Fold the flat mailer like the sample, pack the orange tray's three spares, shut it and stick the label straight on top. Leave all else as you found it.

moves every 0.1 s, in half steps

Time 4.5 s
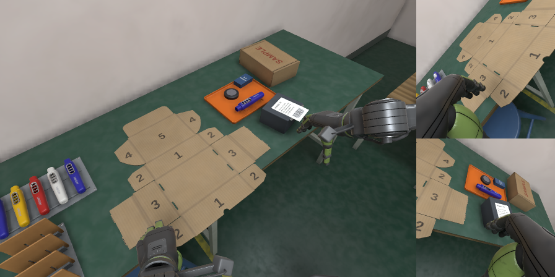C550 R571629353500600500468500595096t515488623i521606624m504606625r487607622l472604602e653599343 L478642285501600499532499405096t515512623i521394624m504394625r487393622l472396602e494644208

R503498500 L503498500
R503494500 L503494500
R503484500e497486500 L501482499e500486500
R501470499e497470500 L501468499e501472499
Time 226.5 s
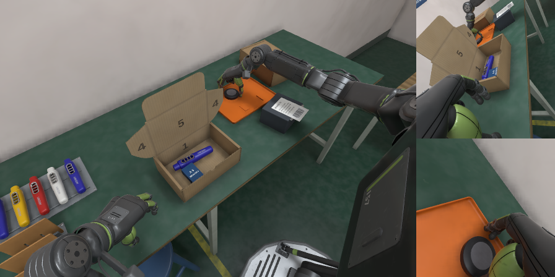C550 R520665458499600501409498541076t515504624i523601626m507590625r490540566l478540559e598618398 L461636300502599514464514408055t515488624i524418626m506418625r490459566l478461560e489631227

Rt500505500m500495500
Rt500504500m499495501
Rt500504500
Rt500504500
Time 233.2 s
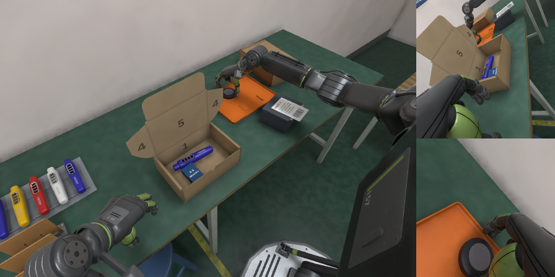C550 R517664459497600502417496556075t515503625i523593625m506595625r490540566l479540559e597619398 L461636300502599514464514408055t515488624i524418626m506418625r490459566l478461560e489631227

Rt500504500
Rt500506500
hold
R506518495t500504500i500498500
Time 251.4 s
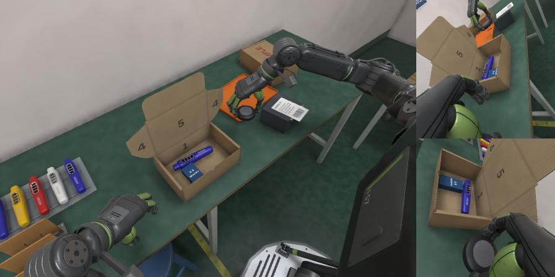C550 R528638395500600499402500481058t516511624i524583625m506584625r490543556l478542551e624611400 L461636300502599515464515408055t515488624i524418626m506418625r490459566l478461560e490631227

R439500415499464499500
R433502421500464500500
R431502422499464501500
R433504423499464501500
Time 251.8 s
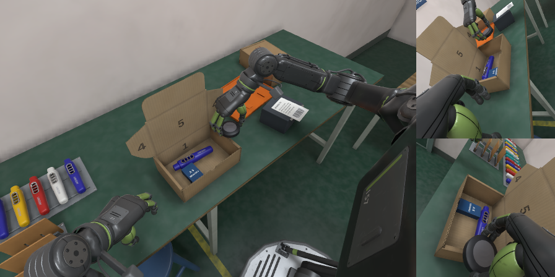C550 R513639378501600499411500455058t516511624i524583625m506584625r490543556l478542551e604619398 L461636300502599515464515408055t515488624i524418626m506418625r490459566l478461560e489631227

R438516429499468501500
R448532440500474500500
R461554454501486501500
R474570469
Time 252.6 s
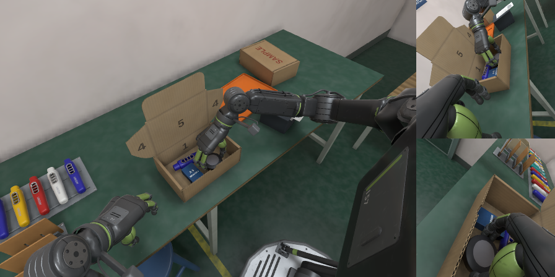C550 R500663365501600499419500442058t516511624i524583625m506584625r490543556l478542551e591630389 L461636300502599515464515408055t515488624i524418626m506418625r490459566l478461560e490631227

R501532499
R501510499
hold
R503500500501500499500
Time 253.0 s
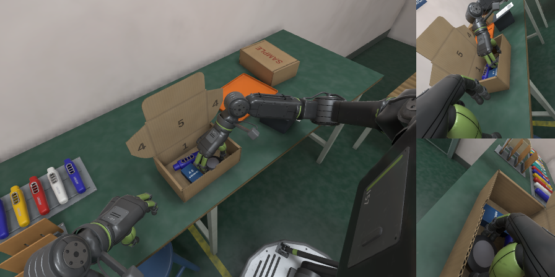C550 R500666365500600499419499442058t516511624i524583625m506583624r490543556l478542551e591631388 L461636300502599515464515408055t515488624i524418626m506418625r490459566l478461560e490631227

hold
Rt501516499i498489499m500496500
Rt500505500i499496500m500499500
Rt500499500i500501500m500501500
Rt500497500i500503500m500503500
Rt500496500i500506500m500506500
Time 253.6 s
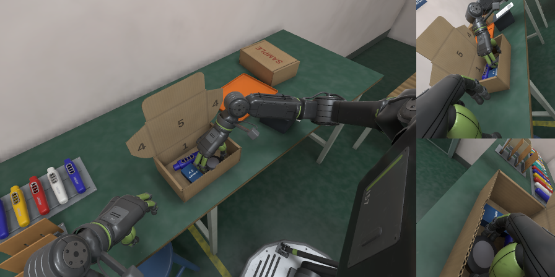C550 R500666365500600499419500442061t516508624i524584625m506584624r490543556l478542551e591631388 L461636300502599515464515408055t515488624i524418626m506418625r490459566l478461560e490631227

Rt500493500i500509500m500510501r500498504l500498504
Ri500510500m500511501r500499504l500499503
Rt500497500i500508500m500510501r500498507l501498506
R501498499i500501500l501500503
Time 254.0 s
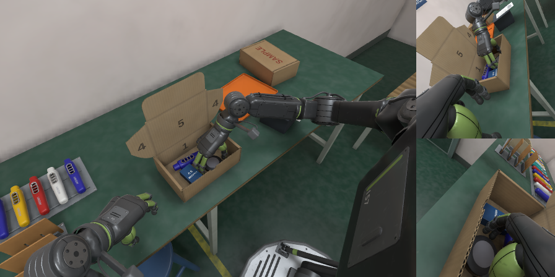C550 R500666365500600499419500442076t515502624i524594625m506591625r490541560l478540555e591631388 L461636300502599515464515408055t515488624i524418626m506418625r490459566l478461560e490631227

R501494499i500497500m500507500r499500504l500500503
R501484499m500505500r500500502l500500502
R503462500m500501500r500500502
R504444502m500495500
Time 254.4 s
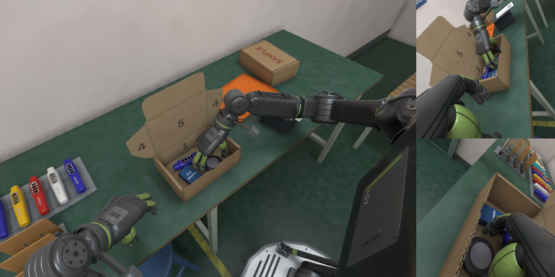C550 R500662365501600499419500442078t515502624i524591625m506598625r490541565l478540558e591630389 L461636300503599515464515408055t515488624i524418626m506418625r490459566l478461560e490631227

R508428503m500494500r500500502l500500501
R512416508m500495500
R518410511
R524418511
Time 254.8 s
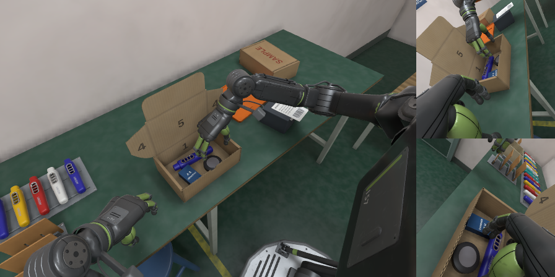C550 R503645366501600500419500442075t515502624i524591625m506592625r490541566l478540559e590624393 L461636300502599515464515408055t515488624i524418626m506418625r490459566l478461560e490631227

R517448506l501499501
hold
hold
hold
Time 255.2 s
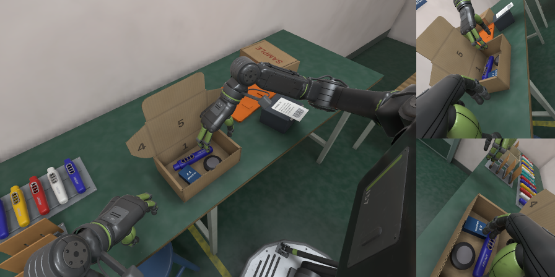C550 R505639367501600500419500442075t515502624i524591625m506592625r490541566l479539560e590621395 L461636300502599515464515408055t515488624i524418626m506418625r490459566l478461560e490631227

B500501496
B500504484
B500507467
B500511452
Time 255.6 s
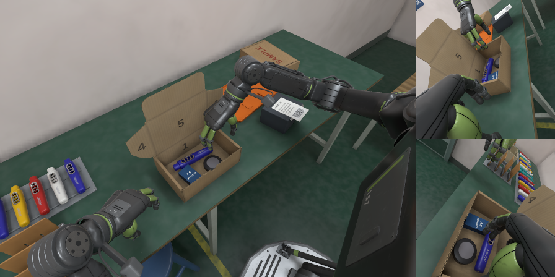C550 R508639370501600500416500446075t515502624i524591625m506592625r490541567l479539560e595621393 L461636305503599515459515410055t515488624i524418626m506418625r490459566l478461560e486631230

B501514441
B501515435
B501515433
B501514438
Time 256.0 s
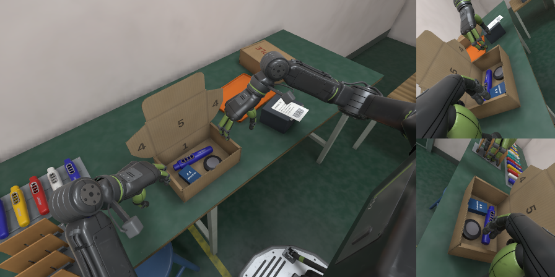C550 R522639377501600499408500460075t515502624i524591625m506592625r490541567l479539560e613621385 L465636321506599514445515418055t515488624i524418626m506418625r490459566l478461560e476631245

B500512447
B500509460
B500505476
hold
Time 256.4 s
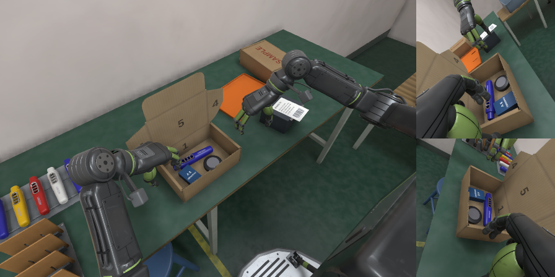C550 R535639381501600499403500475075t515502624i524591625m506592625r490541567l479539560e624621377 L470636335508599513433515427055t515488624i524418626m506418625r490459566l478461560e470631256

hold
R503498500
hold
hold
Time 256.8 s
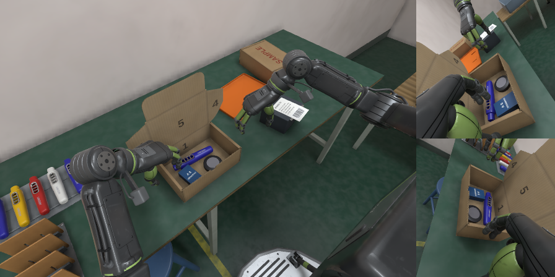C550 R535639382501600499403500475075t515502624i524591625m506592625r490541567l479539560e624621377 L470636335508599513433515427055t515488624i524418626m506418625r490459566l478461560e470631256

R466498496500480500500t500504500i500496500m500496500 L464494484492482480500t500503500i500498500m500498500
R432498494499462501500t500512500i500487500m500488500 L428492468483464461500
R417500492499456501500m500488500 L411492462481456452500
R421502494501456501500t499511500i500488500m500488500 L418494467481456452500
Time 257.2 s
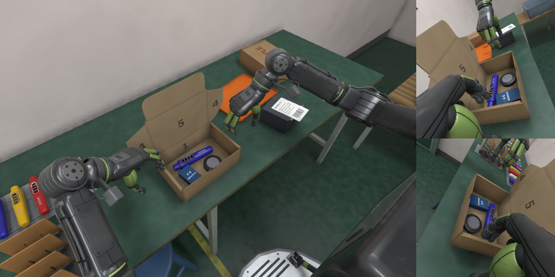C550 R523639381500600499411500454055t516511624i524581625m506582625r490541567l479539560e610620378 L458635330528596507455520413059t515490624i524416626m506416625r490459566l478461560e468629254

R434510496501460501500t499504500i500495500m500495500 L430494480487456453500
R449520501500470503500t500503500i500496500m500495500 L445496496492454453500
R467540508500482503500t500503500 L457498509497452452500
R481554515t500504500 L467500520501452453500
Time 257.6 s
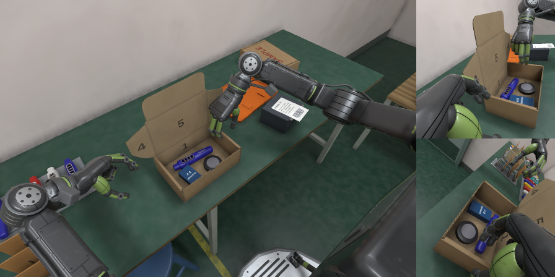C550 R511643381500600499424499435045t515516624i524575625m506576625r490541567l479539560e594617376 L446634328555582513490522403059t515491624i524416626m506416625r490459566l478461560e467628253

R489560515t500507499i500496499m500496499r500500499l500500499 L471500524502454455500
R492556512t500501500i500499500m500499500 L471502524501454453500
R495548510m500501500 L471502524501452453500
R497540506t500498500 L475504523501452453500
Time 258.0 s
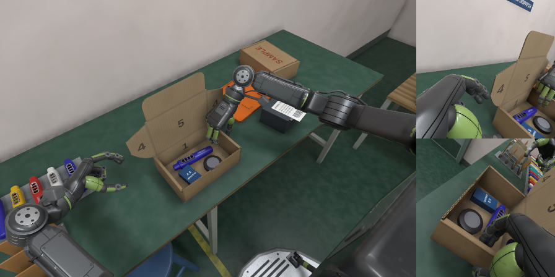C550 R508657385499600499424499434038t515520624i524573625m506573625r490541566l479539559e592620374 L439634335573556540537516409059t515491624i524416626m506416625r490459566l478461560e471632253

R501528501i500501500l500500501 L489502526501454456500
R506526503 L507504531502458460500
Rr500499505 L543506542500474476500
R508522503r500498506 L572504546
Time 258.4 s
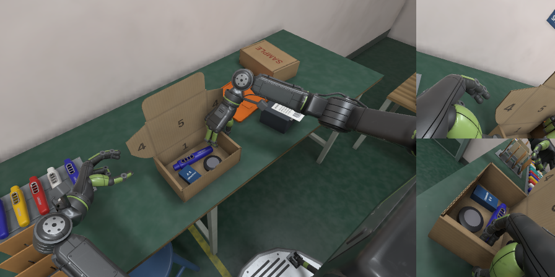C550 R507658385497600501425498434040t515519624i524574625m506575625r490541560l478539560e591621373 L441634342571536561564502424059t515491624i524416626m506416625r490459566l478461560e479641252

R508522503 L557500532
Rr499498508
Rr499499508
Rr499499509
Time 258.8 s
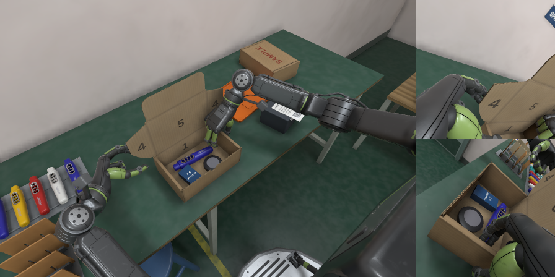C550 R507658385497600501425498434040t515519624i524574625m506575625r490539560l478539560e591621373 L448635346571536561565502424059t515491624i524416626m506416625r490459566l478461560e483644252

Rr500500509
hold
Rr500501510 L501500504
Rr500501511 L501500507
L502500509
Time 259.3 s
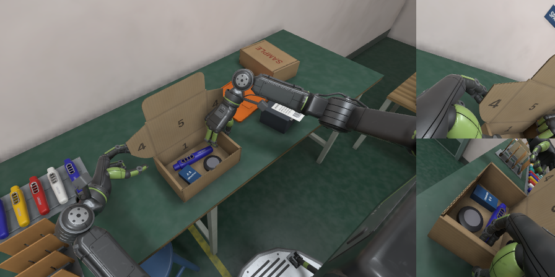C550 R507658385497600501425498434040t515519624i524574625m506575625r490539561l478539560e591621373 L448635346571536561565502424059t515491624i524416626m506416625r490459566l478461560e483644252

Rr500502512
Rr499502512
Rr499502513
Rr499503513 L504500496
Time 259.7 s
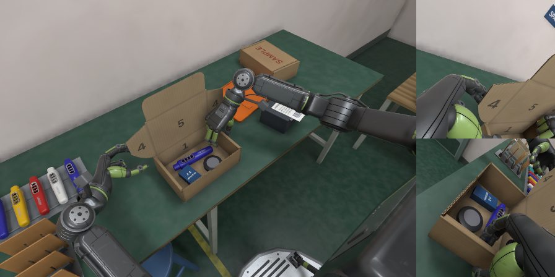C550 R507658385496600502425498434040t515519624i524574625m506575625r490539563l478539560e592621373 L448635347571536561564502424059t515491624i524416626m506416625r490459566l478461560e483644253

L524504478
Rr499504513 L546506464
L561506469
L569504486
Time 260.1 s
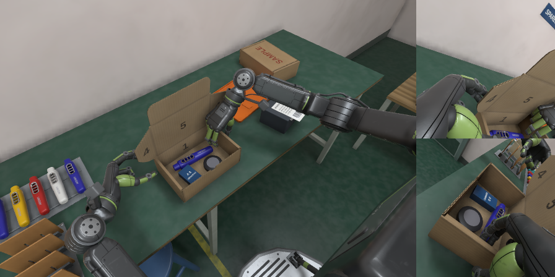C550 R507658385496600502425498434040t515519624i524574625m506575625r490539565l478539560e592621373 L455635341570536561565502424061t515491624i524414625m506415625r490459566l478461560e489648245

R504528502495500491500 L570504512
L565506533i500502500e539520513
L549506553i500502500
L534506567
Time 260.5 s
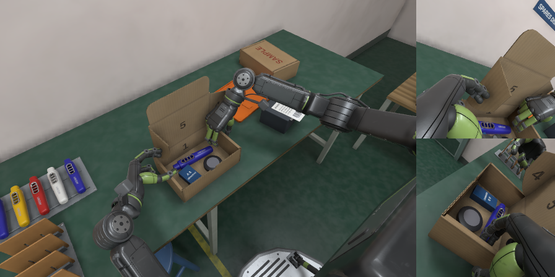C550 R507658385496600502424498434040t515519624i524574625m506575625r490540565l478539560e592621373 L468636343570536561565502424060t515491624i524415625m506416625r490459566l478461560e496652246

Rr500503512 L513502567i500502500
L499500558500500500500
L494500535i500499500
L495500510
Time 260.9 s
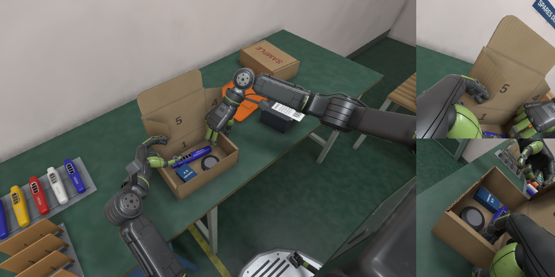C550 R507658385496600502425498434040t515519624i524574625m506575625r490540566l478539560e592621373 L471636355571536561565502424059t515491624i524417625m506416625r490459566l478461560e495651254

L498498474i500498500
L496496442499500501500
Rr500502511 L486494410494500505500
L479490403491500508500
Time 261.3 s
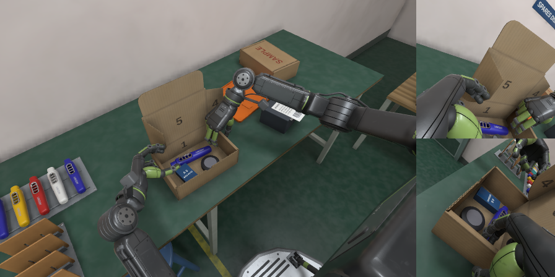C550 R507657385496600502425498434040t515519624i524574625m506575625r490540566l478539560e592621373 L469635343570538561565502424060t515491624i524416625m506416625r490459566l478461560e495652245

R507530502 L486494440493502507500
Rr499502510 L494498484497502503500
hold
Rr499501510
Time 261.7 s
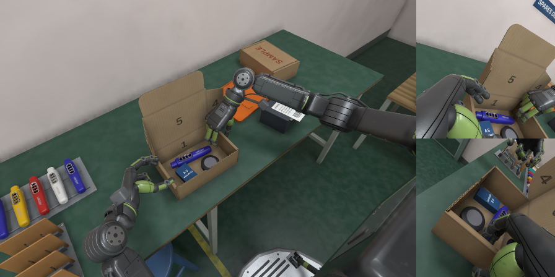C550 R507657385496600501425498434040t515519624i524574625m506575625r491540566l479539560e592621373 L467634335569542559565502424060t515491624i524416625m506416625r490459566l478461560e494651239

hold
Rr499501509
L498502504
hold
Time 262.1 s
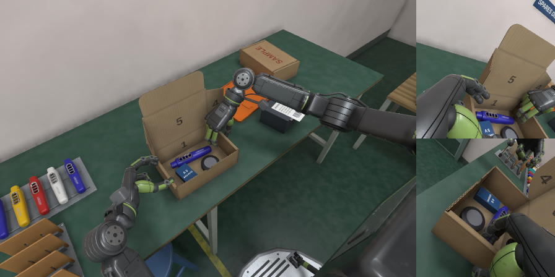C550 R507657385496600502425498434040t515519624i524574625m506575625r490539566l478539560e591621373 L467635335569542559565502424060t515491624i524416625m506416625r490459566l478461560e493651239

L498502504
hold
Rr500501509
Rt500498500i500502500m500502500 Lt500499500i500501500m500501500
R509504498495506491500t500490500i500510500m500510500 L496500501504506516500t500495500i500505500m500505500
R509462489495516491500r500501509 L494502500507518540500
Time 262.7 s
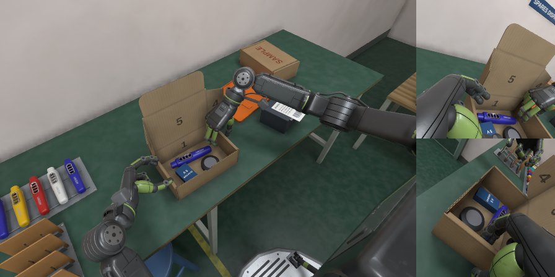C550 R507656385498600501423499437051t515514624i524580625m506580625r490540571l479539560e592620374 L466635336567547558561509422055t515489624i524418625m506419625r490459566l478461560e493651239

R516434485492518494500 L494502497509526554500t500495500i500505500m500505500
R526420490490516498500r500500497 L496502493510528558500t500496500i500504500m500504500
R537434499482522498500r500499494 L498502491509528560500t500499500i500501500m500501500
R542454510473534497500r500499494 L497500494510528561500t501488499i500506500m500505499r500500499l501499499
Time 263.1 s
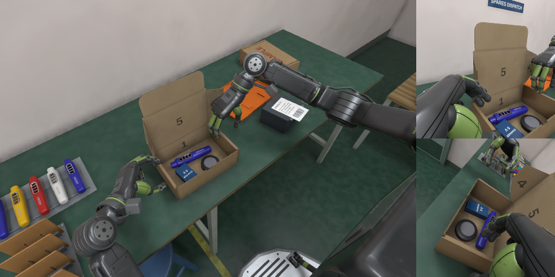C550 R513642383500600490413495451060t515509624i524584625m506584625r490540570l479539560e598619376 L464637334552570549533536413047t515485624i524422625m506423625r490459566l478461560e487647238

R546474520466542496500r500500498 L497502494510526558500t500499500i500501500m500501500r500501500l501500500
R547480525465544494500r500500498 L497504494510526558500t501489498i500506499m500506499r500500499l500500499e489492499
R546480523465542494500 L499506496510528558500t500504500i500498500m500499500r500500501l500500501
R547480522466542496500r500500498e557508503 L501508499507530558500
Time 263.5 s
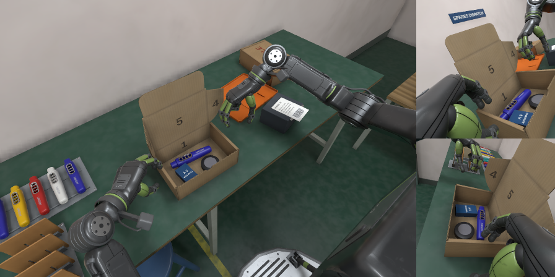C550 R523637387496594465402489483060t515509624i524584625m506584625r490540567l479539560e608621377 L463639333528584546495550413037t515479624i524426625m506426624r490460566l479461560e484645237

R543482523465544497500e557508500 L507512505502534555500m500497501
R533484527465544500500r500501499 L511514512496538552500i500499500
R516490532466542504500 L513518518492540551500
R500496535466540510500 L515522519489540550500
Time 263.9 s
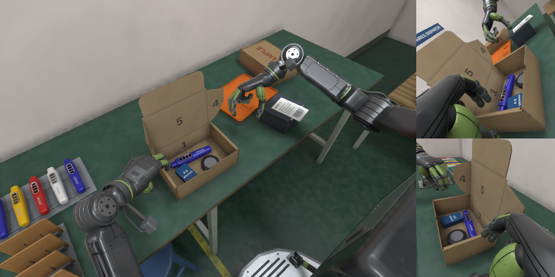C550 R528634393479581445402488518060t515509624i524584625m506584625r490540566l479539560e619624376 L464643336505592539452536420044t515483624i524424625m506424625r490459566l479461560e478641240

R491498538465542513500 L515522519488540549500
R487498536467542514500 L516522518489542548500
R486498538468540513500 L515528519491538546500
R486500538467542514500 L510536520491534541500
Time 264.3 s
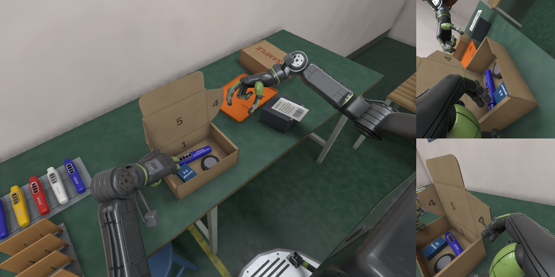C550 R524633402453562437415487550060t515509624i524584625m506584625r490540566l479539560e621629372 L466650340482593533423508437044t515483624i524424625m506424625r490459566l479461560e473636247

R484500536467542514500 L505550520493524528500
R484500536467542514500 L499562520
R480498526468540513500 L498558513496502498500
R476500509470536511500 L500542503489500491500
